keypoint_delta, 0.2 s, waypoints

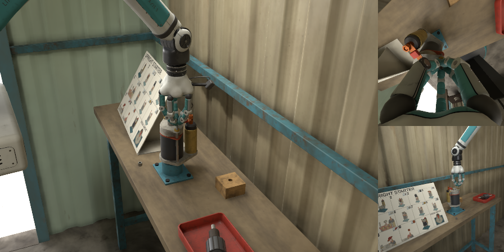R -36 535 1096, 0 100 0, -86 0 -51, 9, tips 0 -10 147, 10 -2 146, 7 10 147, -8 12 147, -12 -4 147. Camera 757, 0 45 89, 100 0 0

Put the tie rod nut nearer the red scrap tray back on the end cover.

R499505500493501495508501503t499511494i487504492m487485488r511482487l517509488
